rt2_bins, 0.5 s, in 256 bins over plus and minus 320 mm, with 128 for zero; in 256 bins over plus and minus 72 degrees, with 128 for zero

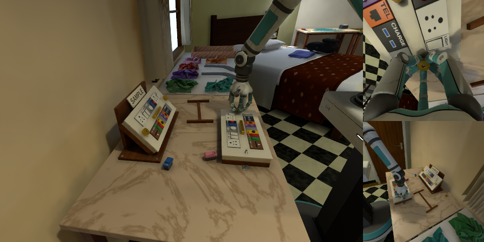R 417 -311 846, 0 0 -100, 32 -95 0, 24, tips 0 -19 147, 18 -6 146, 12 16 147, -12 17 146, -19 -6 146. Base. Camera 541 583 1294, 17 -84 -51, -99 -17 -5

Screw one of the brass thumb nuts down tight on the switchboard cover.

0 128 128 128 128 128 56 240 128 128 128 128 128 128 128 128 128 128 128 128 128 128 128 128 128 128
